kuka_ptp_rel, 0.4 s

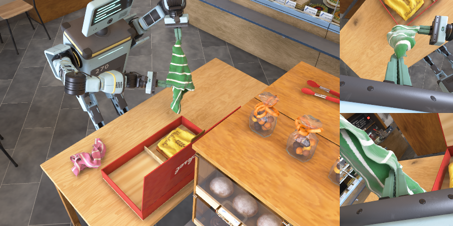R joints 131 20 -114 114 -4 -43 -40, 549 90 311, 69 71 -14, 60 -68 -42, 2. L joints 156 20 -95 57 114 -112 168, 536 177 547, 17 -1 -99, -78 -61 -13, 2. Torso joints 435. Base. Camera 1582 -834 1433, -54 48 -69, 68 73 -2

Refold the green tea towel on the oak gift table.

R: PTP_REL {A1 1.51, A2 6.13, A3 -1.03, A4 1.63, A5 -6.95, A6 10.44, A7 -2.49}
R: GRIP(0.0)
L: PTP_REL {A1 0.65, A2 1.23, A3 -1.48, A4 3.12, A5 1.83, A6 1.22, A7 -2.30}
L: GRIP(0.0)
